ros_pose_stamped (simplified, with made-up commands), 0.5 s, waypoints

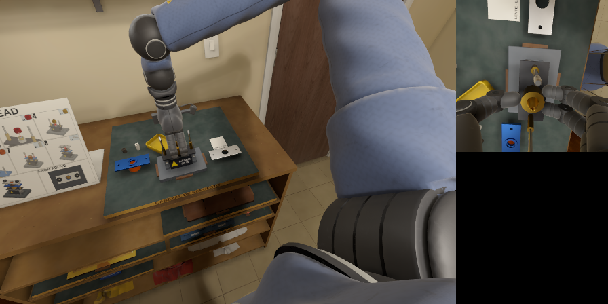R 640 -198 104, 0 0 -100, -97 26 0, 32, tips 0 -29 159, 15 25 160, -15 26 161. Base. Camera 123 -53 587, 58 -41 -70, -57 -82 0
pose: {position: {x: 0.6404, y: -0.1979, z: 0.1036}, orientation: {x: 0.610, y: -0.793, z: 0.000, w: 0.002}}
gripper: {position: 0.0317}
thumb: {thumb_x: 0.0000, thumb_y: -0.0288, thumb_z: 0.1587}
index: {index_x: 0.0152, index_y: 0.0249, index_z: 0.1603}
middle: {middle_x: -0.0152, middle_y: 0.0259, middle_z: 0.1608}
base: {forward: 0.0000, left: 0.0000, turn_left: 0.000}

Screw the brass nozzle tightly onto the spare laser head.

pose: {position: {x: 0.6401, y: -0.1983, z: 0.1033}, orientation: {x: 0.860, y: -0.510, z: -0.001, w: 0.002}}
thumb: {thumb_x: 0.0000, thumb_y: -0.0282, thumb_z: 0.1587}
index: {index_x: 0.0152, index_y: 0.0254, index_z: 0.1603}
middle: {middle_x: -0.0152, middle_y: 0.0264, middle_z: 0.1607}
base: {forward: -0.0002, left: -0.0002, turn_left: 0.000}
